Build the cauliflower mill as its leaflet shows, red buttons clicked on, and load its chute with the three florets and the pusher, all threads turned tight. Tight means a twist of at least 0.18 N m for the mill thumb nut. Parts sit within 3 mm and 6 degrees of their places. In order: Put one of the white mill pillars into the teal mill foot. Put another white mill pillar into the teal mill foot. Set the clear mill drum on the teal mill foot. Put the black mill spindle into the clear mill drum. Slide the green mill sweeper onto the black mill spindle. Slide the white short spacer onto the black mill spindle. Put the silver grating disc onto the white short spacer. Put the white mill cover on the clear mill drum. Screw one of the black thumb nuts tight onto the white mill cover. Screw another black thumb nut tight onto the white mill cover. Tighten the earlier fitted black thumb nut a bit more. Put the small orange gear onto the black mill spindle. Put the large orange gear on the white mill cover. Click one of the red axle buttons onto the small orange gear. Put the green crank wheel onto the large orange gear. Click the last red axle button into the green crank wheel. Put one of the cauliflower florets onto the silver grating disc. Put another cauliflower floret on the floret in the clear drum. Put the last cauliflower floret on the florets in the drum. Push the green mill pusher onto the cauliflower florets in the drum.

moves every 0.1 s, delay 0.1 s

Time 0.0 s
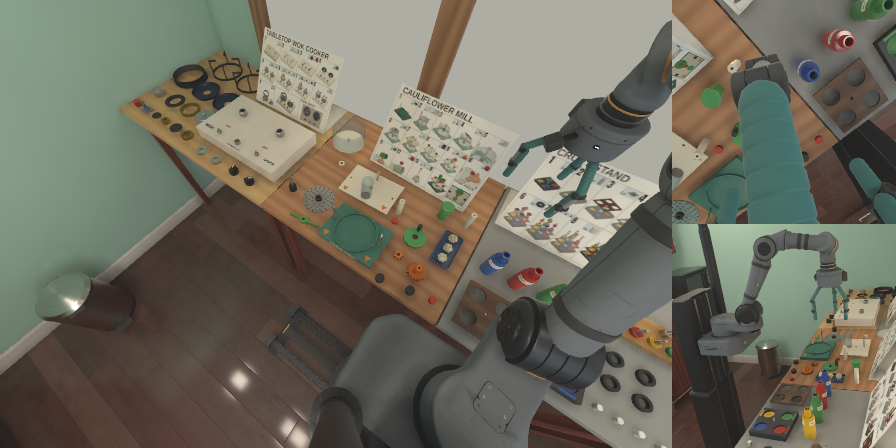C560 R616622344500600501583500444128e593545290 E535560

hold
B500503500
B500510500
B501519500
B501529500
B500538499
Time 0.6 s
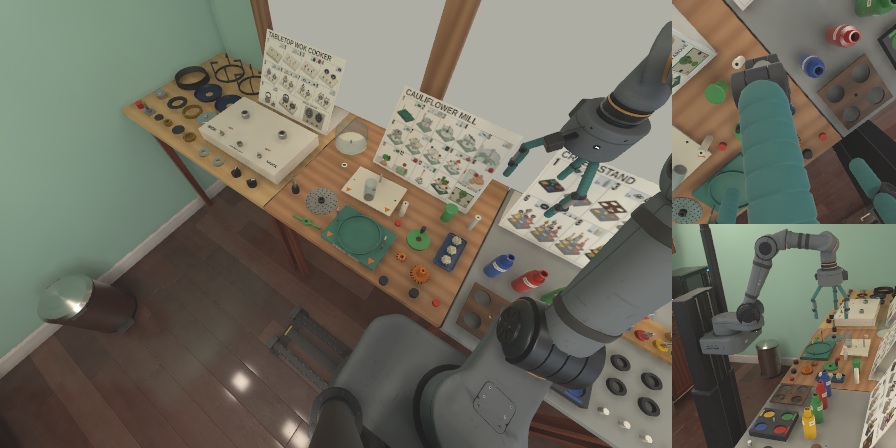C560 R616622344500600501583501444128e593545290 E535560

B501547499
B502554499
B501559500
B501563499
B502567499
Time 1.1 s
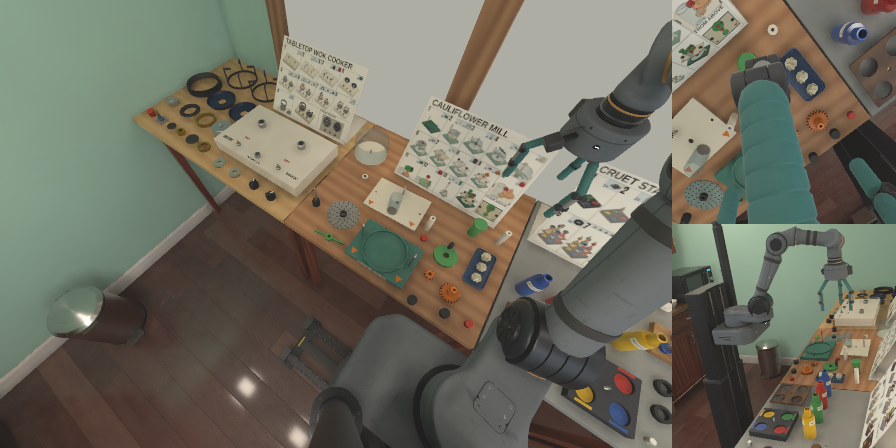C560 R616622344500600501583500444128e593545290 E535560

B502569499
B501570499
B501568499
B502566500
B501562500
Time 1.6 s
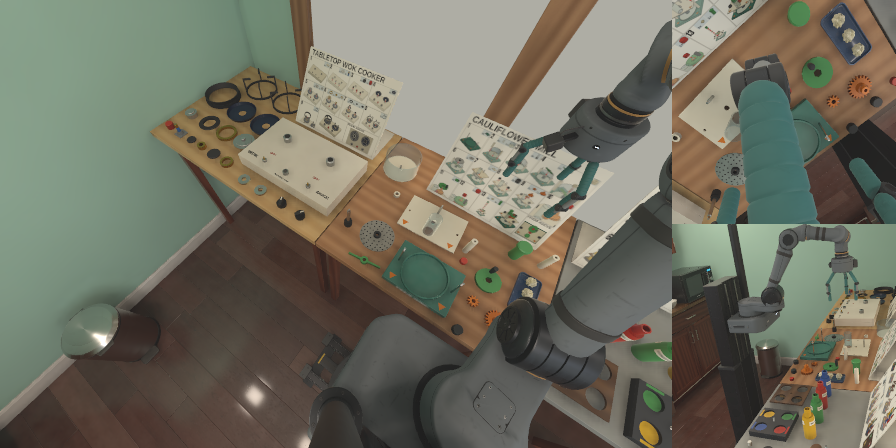C560 R616622344500600501583500444128e594545290 E535560

B501557499
B501551499
B501544499
B501536500
B500526500
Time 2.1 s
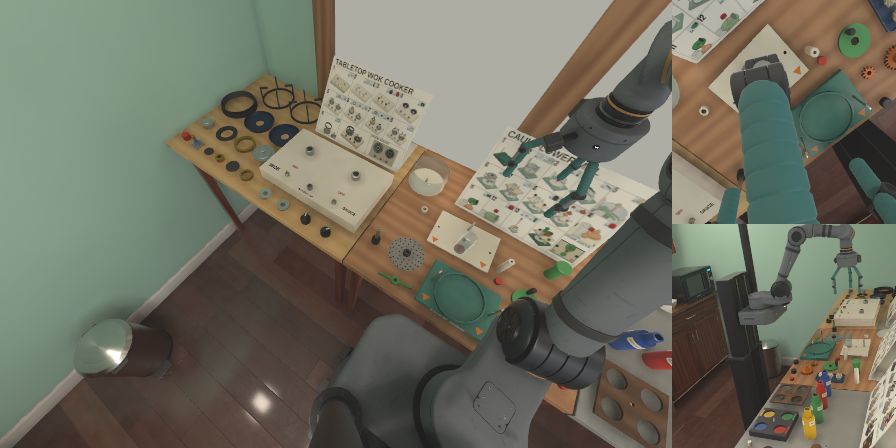C560 R616622344500600500583500444128e594545289 E535560

B500517500
hold
hold
hold
hold
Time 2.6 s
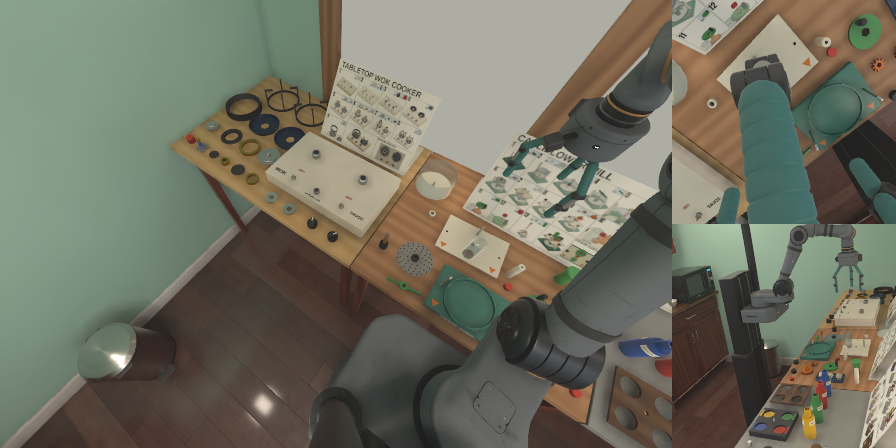C560 R616622344500600500583500444128e593545290 E535560

hold
hold
hold
hold
E499500
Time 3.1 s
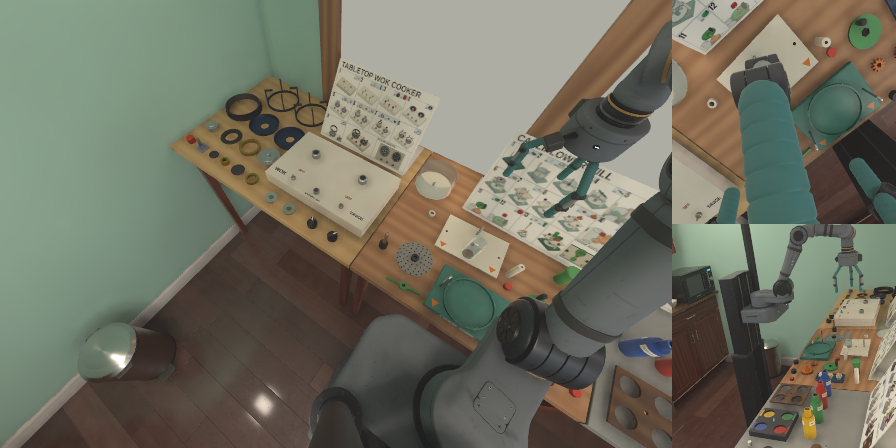C560 R616622344500600501583500444128e593545290 E535560

E486499
E461497
E428494
E396492
E371490
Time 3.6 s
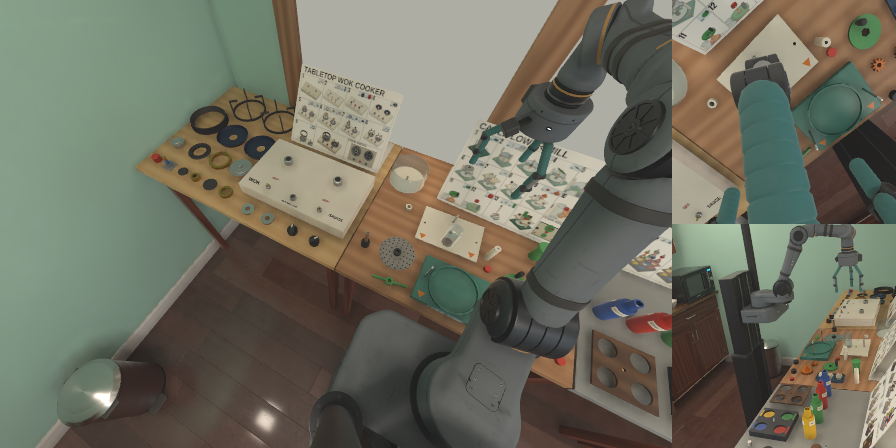C559 R586623369500600501594500466128e577545310 E520559

E356489
E354489
E364490
E386492
E418494
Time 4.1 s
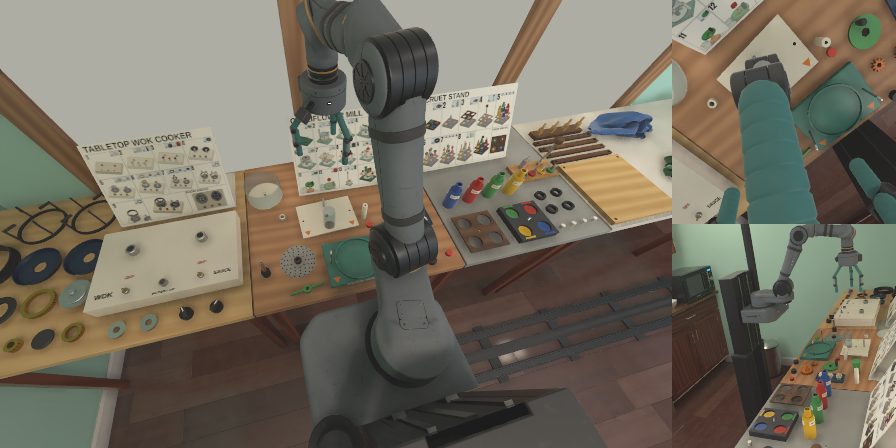C556 R483623391500600500595500533128e513546340 E482556

E453496
hold
hold
hold
hold
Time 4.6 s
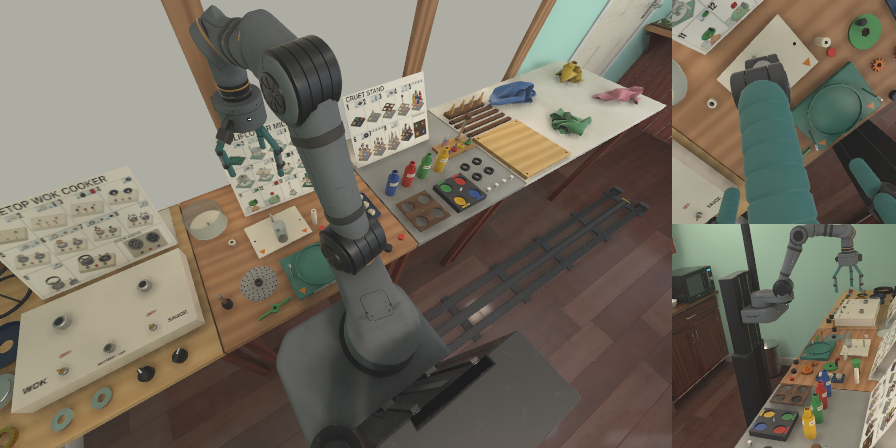C555 R448624383500600500585500553128e489546340 E469555

hold
hold
R501493501
R504488502
R510497505
